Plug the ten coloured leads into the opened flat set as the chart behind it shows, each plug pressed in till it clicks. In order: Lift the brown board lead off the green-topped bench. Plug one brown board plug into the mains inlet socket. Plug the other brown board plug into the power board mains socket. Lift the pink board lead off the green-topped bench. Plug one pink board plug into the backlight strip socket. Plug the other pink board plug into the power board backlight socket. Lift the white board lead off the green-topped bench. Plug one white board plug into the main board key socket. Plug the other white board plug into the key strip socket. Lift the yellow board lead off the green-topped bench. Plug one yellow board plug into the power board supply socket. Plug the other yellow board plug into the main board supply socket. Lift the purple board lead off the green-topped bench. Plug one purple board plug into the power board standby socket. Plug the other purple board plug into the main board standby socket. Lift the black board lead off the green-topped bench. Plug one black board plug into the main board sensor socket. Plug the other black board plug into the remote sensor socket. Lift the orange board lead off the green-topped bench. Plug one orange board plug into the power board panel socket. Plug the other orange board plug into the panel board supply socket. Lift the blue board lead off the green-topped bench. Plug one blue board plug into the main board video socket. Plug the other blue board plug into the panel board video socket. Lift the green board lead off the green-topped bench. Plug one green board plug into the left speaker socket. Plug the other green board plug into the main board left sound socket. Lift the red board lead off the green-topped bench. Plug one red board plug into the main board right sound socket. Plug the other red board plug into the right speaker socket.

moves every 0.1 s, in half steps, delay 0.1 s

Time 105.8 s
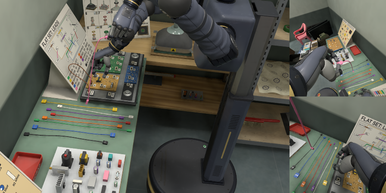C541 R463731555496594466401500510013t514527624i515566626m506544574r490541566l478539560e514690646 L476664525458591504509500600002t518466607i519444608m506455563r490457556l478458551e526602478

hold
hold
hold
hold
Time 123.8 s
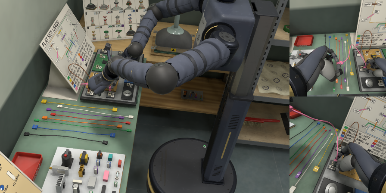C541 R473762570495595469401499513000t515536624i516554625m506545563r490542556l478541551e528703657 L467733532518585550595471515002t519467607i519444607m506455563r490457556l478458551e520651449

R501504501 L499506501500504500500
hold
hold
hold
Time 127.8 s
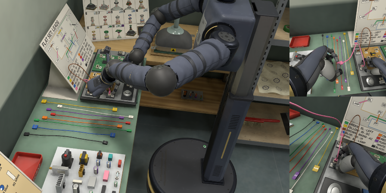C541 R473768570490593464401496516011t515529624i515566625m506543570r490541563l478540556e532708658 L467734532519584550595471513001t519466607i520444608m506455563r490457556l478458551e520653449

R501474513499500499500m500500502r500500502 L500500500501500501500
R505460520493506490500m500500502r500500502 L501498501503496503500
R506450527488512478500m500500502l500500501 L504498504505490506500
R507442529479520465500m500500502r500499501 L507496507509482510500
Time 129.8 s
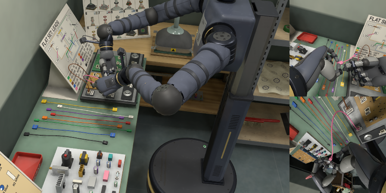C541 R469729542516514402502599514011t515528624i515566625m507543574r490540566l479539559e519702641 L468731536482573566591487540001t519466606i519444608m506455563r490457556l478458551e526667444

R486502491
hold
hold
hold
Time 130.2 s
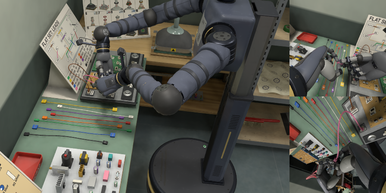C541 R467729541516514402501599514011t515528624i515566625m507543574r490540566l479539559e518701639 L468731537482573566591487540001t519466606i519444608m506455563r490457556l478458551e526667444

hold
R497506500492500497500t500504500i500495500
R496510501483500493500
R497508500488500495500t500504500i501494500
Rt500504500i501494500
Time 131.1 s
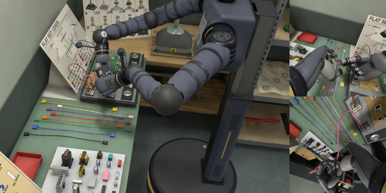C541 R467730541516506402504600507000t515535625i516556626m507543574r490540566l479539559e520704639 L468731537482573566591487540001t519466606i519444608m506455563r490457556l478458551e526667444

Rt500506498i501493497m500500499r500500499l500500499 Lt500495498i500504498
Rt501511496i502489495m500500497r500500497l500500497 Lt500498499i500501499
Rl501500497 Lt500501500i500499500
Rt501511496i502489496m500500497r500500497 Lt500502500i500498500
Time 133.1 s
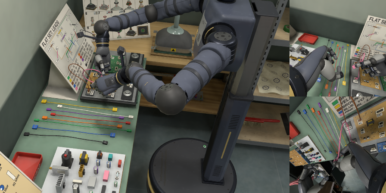C541 R467732557530534411469592525000t515536624i517554626m507545563r490543556l478542551e520697651 L468728535487576564592485536014t518474606i517432608m506456574r490460566l479461560e526663444

R511504560530470546500 L475510526492516488500
R512504559530470546500 L475508526491516490500
R512504559529472544500e507488526 L476508524491514490500e460472539
R511506557529472544500e520480546 L476508524492514491500
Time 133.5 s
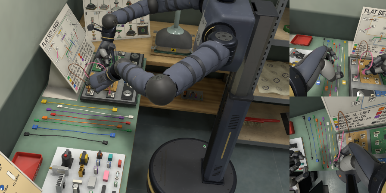C541 R469734571531563429435569532000t515536624i517554626m507545563r490543556l478542551e523692661 L463731540501580560594480526014t518474606i517432608m506456574r490460566l479461560e518659451

R510510553530472546500 L475508526492514491500
R502518544530470546500 L476510527491514490500
R494528532529470544500 L475508526492514491500
R483542520529472544500 L479508519493512493500
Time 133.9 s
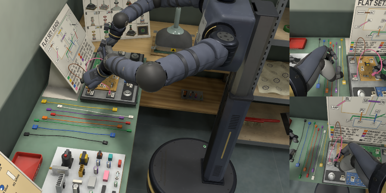C541 R470738583519585452410535526000t515536624i517554626m507545563r490543556l478542551e527689669 L458733546513583554595474517014t518474606i517432608m506456574r490460566l479461560e510654460

R475552509529474544500 L485504513495508494500
R472568501523478538500t503511497 L491502508496504498500
R473578500517482528500e502530482 L498502504497502500500
R483574499511490515500
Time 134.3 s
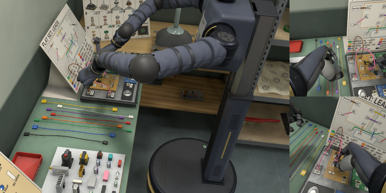C541 R464751586499596471401503512000t515536624i517554626m507545563r490543556l478542551e528694667 L455734548518584551595471513014t518474606i517432608m506456574r490460566l479461560e508653464

R493558501 L500500500
R499538501
R500518500
hold
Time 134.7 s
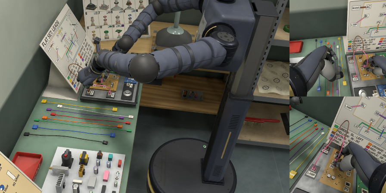C541 R462762586496596474400498509000t515536624i517554626m507545563r490543556l478542551e529698665 L455734549519584550595471513014t518474606i517432608m506456574r490460566l479461560e508653464

hold
hold
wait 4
R500506500498504504500
R500510500497506508500
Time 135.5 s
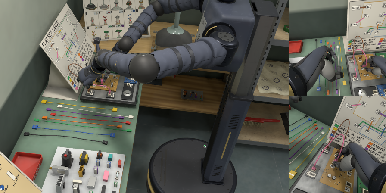C541 R462763586495596474401498510000t515536624i517554626m507545563r490543556l478542551e530699665 L455734549519584550595471513014t518474606i517432608m506456574r490460566l479461560e508653464

R500510500498506507500
R500510500
R500510500
R500508500
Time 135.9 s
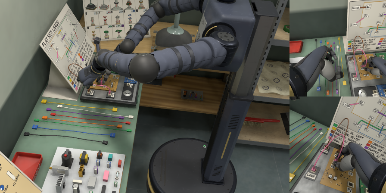C541 R462765586491596473401494513000t515536624i517554626m507545563r490543556l478542551e531702664 L455734549519584550595471513014t518474606i517432608m506456574r490460566l479461560e508653464

R500506500
R501506501
hold
L500500500
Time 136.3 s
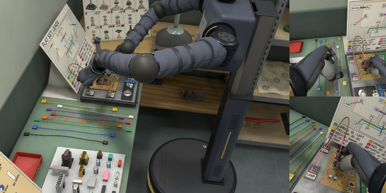C541 R462766586491596473401494513000t516536624i517554626m507545563r490543556l478542551e531702664 L455734548519584550595471513014t518474606i517432608m506456574r490460566l479461560e508653464

R500504500
hold
hold
R500508500t503513496i502487495 L513510499496492498500t500499500i500501500
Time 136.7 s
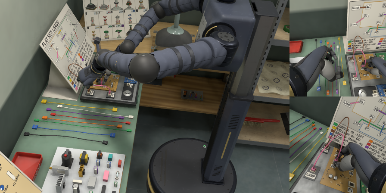C541 R462766586491596473401494513000t516536624i517554626m507545563r490543556l478542551e531702664 L455734548519584550595471513014t518474606i517432608m506456574r490460566l479461560e508653464

R501514501t503519493i503481491 L527522497492482497500
R501518501t503520492i503480490 L543536494485470495500
R500520503501500499500 L556548493481460493500
R501520501i502480491 L567560494478452493500e477524540
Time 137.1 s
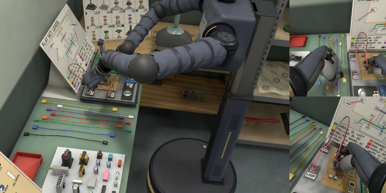C541 R462767586490596473401494513000t517537624i519553625m507545563r490543556l478542551e531703664 L462740547513588546590470531013t518473606i517433608m506456574r490460566l479461560e506656467

R501522501 L573566491475446493500
R500516503 L574566490472444493500
R501504501 L576562491471442491500
L577554493471442491500
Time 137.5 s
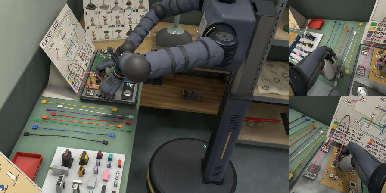C541 R462768586491596473401494513000t517537624i516554625m507545563r490543556l478542551e531703663 L478754545501595532568476569013t518473606i517433608m506456574r490460566l479461560e500665479

L577542493471444491500
L577528493471444491500
L573522491474446491500
L563530492478452493500
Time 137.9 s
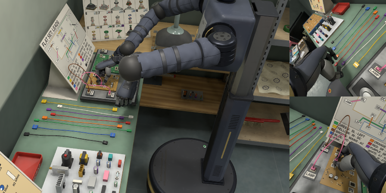C541 R462767586491596473401494513000t516537624i516554625m507545563r490543556l478542551e531703663 L494762542497599511532490594013t518473606i517433608m506456574r490460566l479461560e498676493

L551544494481462493500
L528554499489480494500
L508556500497494497500
L501542499
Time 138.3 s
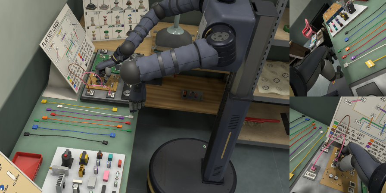C541 R462767586491596473401494513000t516537624i516554625m507545563r490543556l478542551e531703663 L503772541500600500510500600013t518473606i517433608m506456574r490460566l479461560e500686500

L500522497500500500500
Rt501519493i504479490 L499510499
hold
L499500501
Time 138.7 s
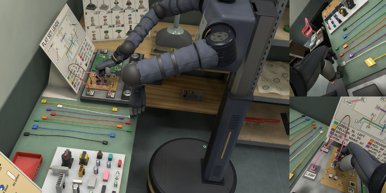C541 R462767586491596473401494513000t516537624i516554625m507545563r490543556l478542551e532703663 L503776540500600500510500600013t518473606i517433608m506456574r490460566l479461560e500688500

hold
hold
hold
Rt500510497i501489496 L499512499500504500500
Rt500501500i500499500 L497524500500508500500
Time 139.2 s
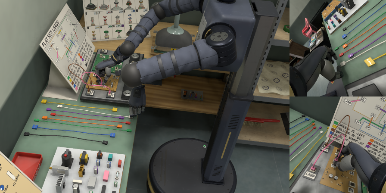C541 R462767586491596473401494513000t516537624i517554625m507545563r490543556l478542551e532703663 L503776540500600500510500599013t518473606i517433608m506456574r490460566l479461560e500688500

Rt500499500i500501500 L497530500500506500500
Rt500497500i500502500 L500528500
R500504500t500496500i500503500 L500520500
Rt500492500i500509500m500500502r500499502l500499501 L500512500
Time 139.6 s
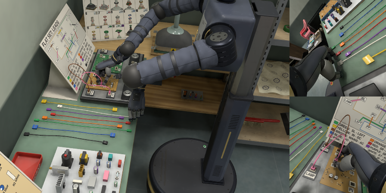C541 R462768586491596473401494513002t516534624i516557626m507545563r490543556l478542551e532703663 L503783540500600500514500599013t518473606i517433608m506456574r490460566l479461560e501691502

Rt499493500i499510499m500498506r500496504l500500503
Rt499497500i499506499m500499504r500499505l500499503
Ri499502500m500498505r500499503l501497504
Rm500498504r499501504l501498505
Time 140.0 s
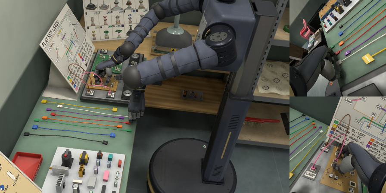C541 R462768586491596473401494513012t515528624i516566625m507544568r490541560l478541554e531703663 L502783540500600500514500599013t518473606i517433608m506456574r490460566l479461560e501691502

R500498500t500499500i500501500m500499504e496492501 Lt500496500i501504500
R501492504t500499500r500500503 Li501505500
R500484508m500501502l500500502 L500502500t500496500i501505500
R502474514r500500502 Li501505500
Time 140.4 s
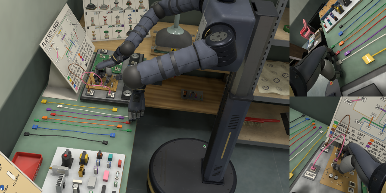C541 R462767587491596473401494513012t515527624i516567625m507542572r490541564l479539559e531701664 L503783540500600500513500599008t518470606i518437608m507456574r490460566l479461560e501691502

R502462520m499501502r500499501 Lt500498500i500505500
R503454519r500499501 Lt500498500i500505500
R505448517 Lt500501500i500501500
R508446517e501468526 Lt500499498i500502498m500500499r500500499l500500499
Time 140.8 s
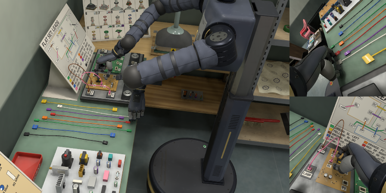C541 R463758591491596473401494513013t515527624i516567625m506543574r490540566l478539560e532697670 L503783540500600500513500599004t518468607i518441608m507456574r490460566l479461560e501691502

R508446517e501466526 L500500500t501496497i501504497m500500497r500500497l501500497
R508446517e503468524 L500492500t501495497i501505497
R506446516 L500478500t500498499i501503499m500500497r500500497l501499497
R505448512 L500452500501500501500t499500499i500502499m500500497r500500497
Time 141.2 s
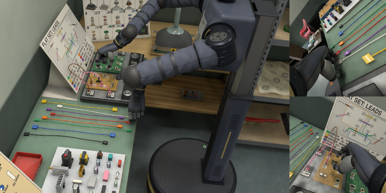C541 R464746594491596473401494513013t515527624i516567625m506543574r490540566l478539560e533690675 L503782540500600500514500599004t519467606i518440607m507456572r490460563l479461557e501690501

R507452507 L501428499501500504500m500500497l500500498
R506456500499498499500 L504404499501500507500t499500500m500500497r500499498l500499498
R503462495 L504388499500498508500t500499500m500500497e482430486
R502468487499500499500 L506380500501498510500t500498499i501503498r500499498e479400500
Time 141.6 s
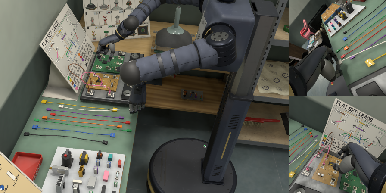C541 R465736595492596472401495512013t515527624i516567625m506543574r490540566l478539560e533686677 L503765540496600501513500599004t518468606i518441607m507456568r490459560l479460554e498678497

R503474479499500499500 L506380500501498510500m500499497r500499498l500499498e481378509
R500482467496498498500e489496494 L506380500501498510500t500497498i501504498r500499498e491370516
R500490455496498498500e474500475 L506380500501496510500t500497498i500505498m500499498r500499498l500499498e501376513
R499498448497498497500 L506378500500496508500t500496498m500500498e512376505
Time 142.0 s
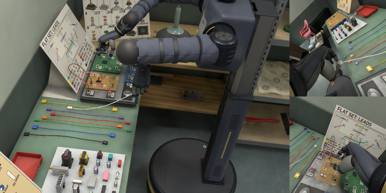C541 R466731590493595470401496512013t515527624i516567625m506543574r490540566l478539560e529685673 L504738540488599502512499599004t518467606i519441607m507455564r490458558l479458552e496651499

R497500443497498497500 L504380499500498508500t500495498i501507498r499499498e525372507
R496500442495498497500 L496382498499498511500i501507497m500500499e534378499
R497500443495498497500 L486384502501498513500e544386493
R500500455 L470388503501498513500e549398486
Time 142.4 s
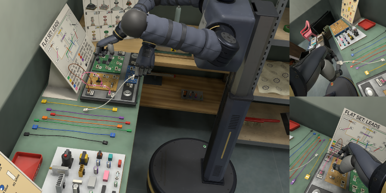C541 R465731577496594467401499510013t515527624i516567625m506543574r490540566l478539560e523687665 L503712540479598502510500599004t518467607i518441608m507455563r490457556l478458551e503625499

R499500469499500499500 L456394502501498513500e549416480
R500500482 L446396503501500513500i501506497e553420485
R499500490 L440398505502500514500t500497498i501504498e550434484
L440398505501500516500t500498498m500500502r500500501l500501501e554438492
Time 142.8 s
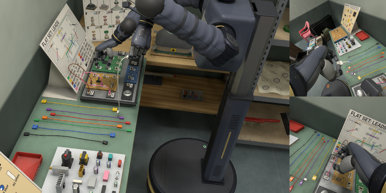C541 R465731571497594466401500510013t515527624i516567625m506543574r490540566l478539560e520687661 L493689541470595503510500600004t518467607i518441608m507455563r490457556l478458551e514608495

L442402504501500516500r500501502e551446497
L452416503501500513500m500501503l501501502e536464495
L463436501501500510500r500500502e520482495
L473458500500500508500t499498499
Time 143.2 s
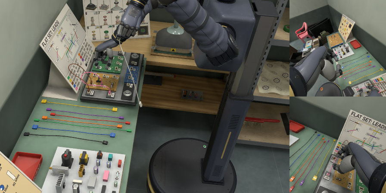C541 R465731571497594466401500510013t515527624i516567625m506543574r490540566l478539560e520687661 L481669542461592504510500600004t518467607i518441608m507456565r490458558l478459553e522600494

L483474499500500506500r500500501
L493488501
Lm500500501
hold
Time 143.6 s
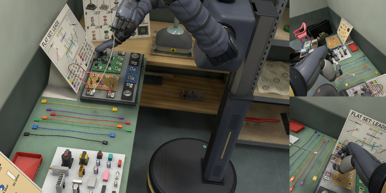C541 R465731571497594466401500510013t515527624i516567625m506543574r490540566l478539560e520687661 L478664542458591504510500600004t517467607i518441608m507456566r490458559l479459553e523599493

hold
hold
hold
hold
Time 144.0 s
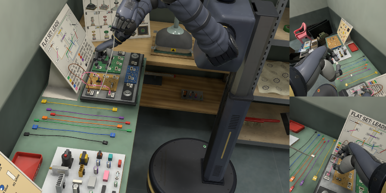C541 R465731571497594466401500510013t515527624i516567625m506543574r490540566l478539560e520687661 L478664542458591504510500600004t517467607i518441608m507456567r490458559l479459553e523599493

hold
hold
hold
hold
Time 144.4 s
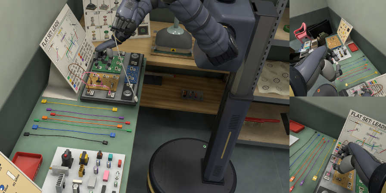C541 R465731571497594466401500510013t515527624i516567625m506543574r490540566l478539560e520687661 L478664542458591504510500600004t517467607i518441608m507456567r490458559l479459553e523599493

hold
hold
hold
hold
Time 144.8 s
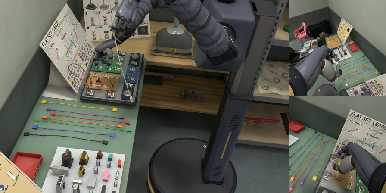C541 R465731571497594466401500510013t515527624i516567625m506543574r490540566l478539560e520687661 L478664542458591504510500600004t517467607i518441608m507456567r490458559l479459553e523599493

hold
hold
hold
hold
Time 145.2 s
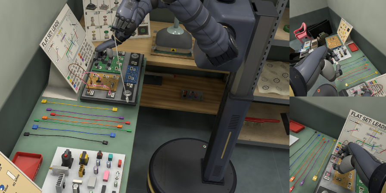C541 R465731571497594466401500510013t515527624i516567625m506543574r490540566l478539560e520687661 L478664542458591504510500600004t517467607i518441608m507456567r490458559l479459553e523599493

hold
hold
hold
hold
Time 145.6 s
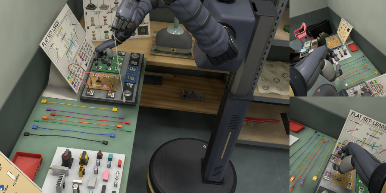C541 R465731571497594466401500510013t515527624i516567625m506543574r490540566l478539560e520687661 L478664542458591504510500600004t517467607i518441608m507456567r490458559l479459553e523599493

hold
hold
hold
hold
